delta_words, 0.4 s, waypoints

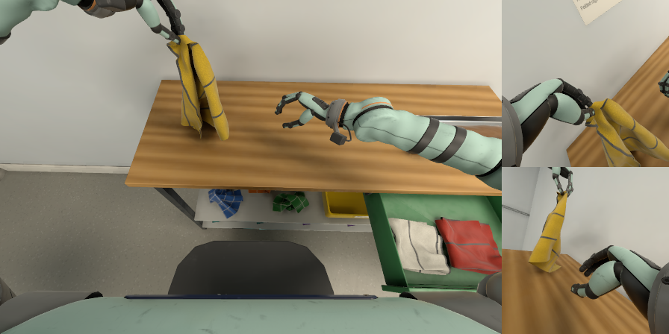R 84 388 352, -67 74 7, -45 -48 76, 26, tips 13 20 105, 18 58 105, 4 59 105. L -140 209 387, 31 94 14, -31 24 -92, 0, tips 14 -37 103, 19 -46 105, 4 -46 104. Base. Head 0 55. Camera 1354, 0 88 47, 100 0 0

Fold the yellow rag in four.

R right 1 up 10 away 7 tipnear 9 cw 1 tipleft 5 close 1t500500500i500500500m500499500 L right 31 up 49 away 4 cw 1 tipright 2t501485493i497512494m500505497 B500500500 E500500
